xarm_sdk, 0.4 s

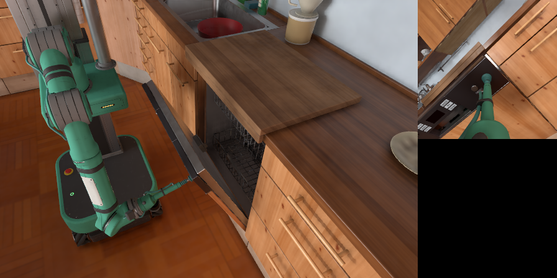R 582 311 730, 0 97 23, 83 13 -54, 0. Camera 1135 88 1498, -64 32 -70, 43 90 2
arm.set_servo_cartesian([581.8, 311.1, 730.0, -66.9, -54.2, -19.0])
arm.set_gripper_position(0)

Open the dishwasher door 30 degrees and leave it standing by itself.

arm.set_servo_cartesian([582.7, 269.8, 704.1, -61.5, -52.5, -23.4])
